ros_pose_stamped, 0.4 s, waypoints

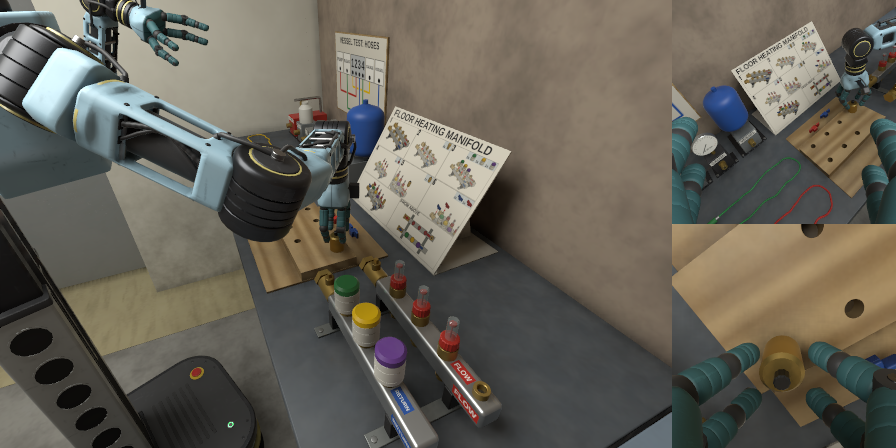R 461 -283 75, 0 0 -100, 79 62 0, 32, tips 18 -24 131, 19 24 131, -19 24 131, -19 -24 131. L 398 155 449, 54 -72 -44, -84 -49 -24, 112, tips 19 66 131, 19 -66 131, -19 -66 131, -19 66 131. Base. Camera 24 -773 514, 56 63 -54, 73 -68 -4
right_pose: {position: {x: 0.4605, y: -0.2831, z: 0.0749}, orientation: {x: 0.439, y: 0.899, z: 0.002, w: 0.001}}
right_gripper: {position: 0.0318}
right_thumb: {thumb_x: 0.0182, thumb_y: -0.0238, thumb_z: 0.1314}
right_index: {index_x: 0.0186, index_y: 0.0242, index_z: 0.1313}
right_middle: {middle_x: -0.0186, middle_y: 0.0238, middle_z: 0.1311}
right_ring: {ring_x: -0.0186, ring_y: -0.0243, ring_z: 0.1313}
left_pose: {position: {x: 0.3984, y: 0.1549, z: 0.4487}, orientation: {x: 0.702, y: -0.475, z: 0.503, w: 0.171}}
left_gripper: {position: 0.1117}
left_thumb: {thumb_x: 0.0186, thumb_y: 0.0661, thumb_z: 0.1310}
left_index: {index_x: 0.0186, index_y: -0.0662, index_z: 0.1310}
left_middle: {middle_x: -0.0186, middle_y: -0.0662, middle_z: 0.1310}
left_ring: {ring_x: -0.0186, ring_y: 0.0661, ring_z: 0.1310}
base: {forward: 0.0000, left: 0.0000, turn_left: 0.000}

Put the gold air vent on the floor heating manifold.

right_pose: {position: {x: 0.4605, y: -0.2831, z: 0.0569}, orientation: {x: 0.444, y: 0.896, z: 0.000, w: -0.003}}
right_gripper: {position: 0.0325}
right_thumb: {thumb_x: 0.0186, thumb_y: -0.0233, thumb_z: 0.1312}
right_index: {index_x: 0.0186, index_y: 0.0255, index_z: 0.1314}
right_middle: {middle_x: -0.0186, middle_y: 0.0240, middle_z: 0.1312}
right_ring: {ring_x: -0.0186, ring_y: -0.0247, ring_z: 0.1312}
left_pose: {position: {x: 0.3986, y: 0.1552, z: 0.4485}, orientation: {x: 0.702, y: -0.475, z: 0.503, w: 0.171}}
